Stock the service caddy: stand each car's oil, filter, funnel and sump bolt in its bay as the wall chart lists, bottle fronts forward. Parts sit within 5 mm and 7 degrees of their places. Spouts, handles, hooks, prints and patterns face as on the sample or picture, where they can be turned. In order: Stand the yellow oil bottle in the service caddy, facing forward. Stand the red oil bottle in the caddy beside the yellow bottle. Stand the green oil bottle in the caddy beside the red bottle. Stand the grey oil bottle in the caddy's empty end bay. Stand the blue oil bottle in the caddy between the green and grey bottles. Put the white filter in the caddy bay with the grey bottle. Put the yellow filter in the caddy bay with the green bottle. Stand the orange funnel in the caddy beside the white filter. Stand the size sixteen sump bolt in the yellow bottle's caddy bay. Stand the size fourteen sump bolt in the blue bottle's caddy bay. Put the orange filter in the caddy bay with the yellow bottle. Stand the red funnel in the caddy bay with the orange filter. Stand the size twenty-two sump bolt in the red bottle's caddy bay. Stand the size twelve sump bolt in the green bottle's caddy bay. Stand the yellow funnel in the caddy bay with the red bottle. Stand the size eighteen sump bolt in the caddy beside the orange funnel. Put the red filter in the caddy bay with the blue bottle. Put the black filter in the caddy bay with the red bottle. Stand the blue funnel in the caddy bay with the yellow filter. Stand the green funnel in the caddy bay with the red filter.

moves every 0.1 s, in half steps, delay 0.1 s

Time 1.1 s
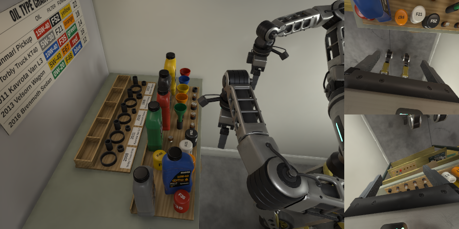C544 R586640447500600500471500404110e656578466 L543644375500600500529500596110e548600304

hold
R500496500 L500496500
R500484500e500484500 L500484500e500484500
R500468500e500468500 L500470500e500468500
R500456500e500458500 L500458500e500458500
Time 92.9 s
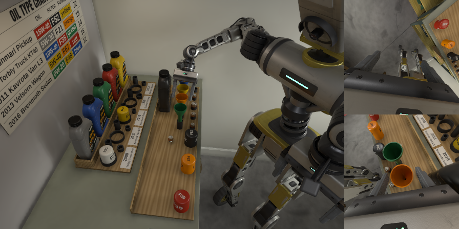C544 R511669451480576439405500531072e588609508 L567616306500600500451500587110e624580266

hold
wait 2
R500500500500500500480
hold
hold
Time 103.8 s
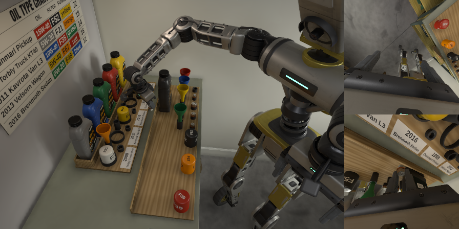C544 R474678453526594522434500575019e514596479 L567616306500600500451500587110e624580266

R464500604500446500500
R466502605500444500500
R470506606500444500500
R474508607500446500500
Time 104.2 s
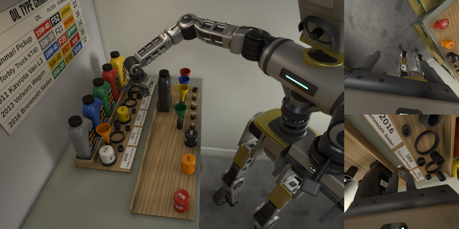C544 R466678477515594531409500542019e519596485 L567616306500600500451500587110e624580266

R478510606502446501500
R482512605502444501500
R487514604500444500500
R492518602500448500500
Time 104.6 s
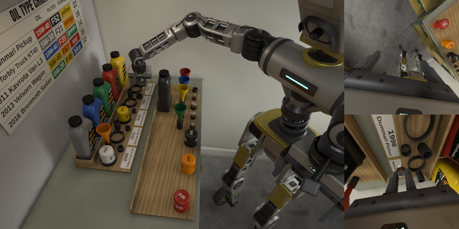C544 R461680501501594535400500501019e525597491 L567616306500600500451500587110e624580266

R495518592500452500500
R497514568500464500500
R501508542500476500500
R501504519
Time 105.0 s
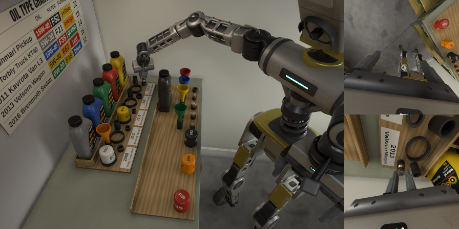C544 R460684521488594532406500465019e529598495 L567616306500600500451500587110e624580266

hold
R498500499
hold
hold
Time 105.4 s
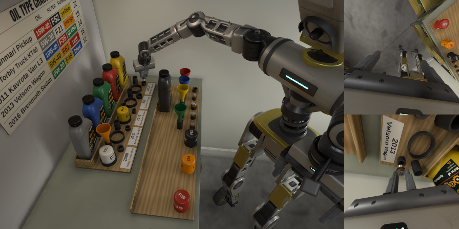C544 R460684523488594532407500463019e529598495 L567616306500600500451500587110e624580266

hold
hold
R498506499501496502500
R496516501501494502500
R496526501500496500500
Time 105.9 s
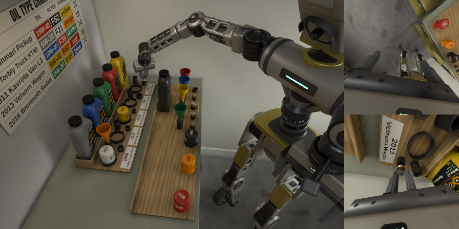C544 R459686523486594533408500461019e529598495 L567616306500600500451500587110e624580266

R496532499e476510481
R498526499500498500500
R500518500
hold
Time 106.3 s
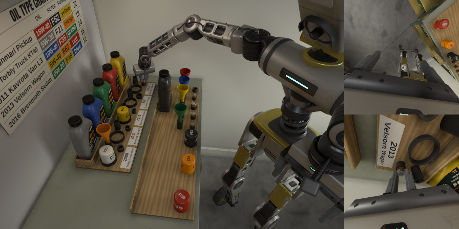C544 R459692523486594532409500459019e525600491 L567616306500600500451500587110e624580266

hold
hold
hold
hold
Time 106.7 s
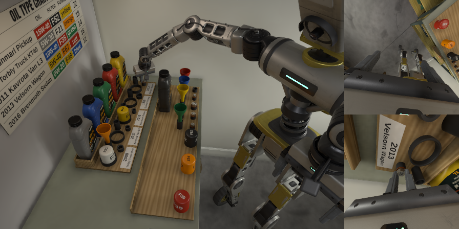C544 R459692523486594532409500459019e525601491 L567616306500600500451500587110e624580266

hold
hold
hold
hold
